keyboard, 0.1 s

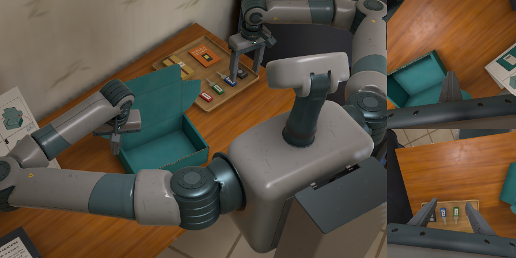R 228 1269 1308, 0 100 0, -87 0 -50, 80. L -168 1267 972, -9 99 12, -98 -6 -21, 0. Base. Camera 1420, 4 77 64, 100 -5 0

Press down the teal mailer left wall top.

L> d5 f17 w5 i1 e2
